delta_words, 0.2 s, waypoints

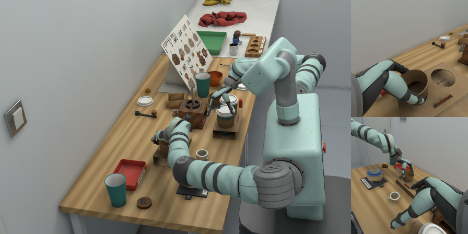R 115 1019 1613, 2 86 -50, -100 0 -4, 60, tips 13 -10 103, 13 89 104, 5 36 62. L -104 1098 1538, 18 87 46, 94 0 -35, 66, tips 13 -2 105, 17 -81 107, 3 -80 106. Base. Camera 1182, -3 54 84, 100 6 0

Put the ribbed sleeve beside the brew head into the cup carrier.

R down 1 tipaway 1 cw 1 close 1t500500500i500500500m500500500 L close 17t500494501i500504501m500501500 B500500500
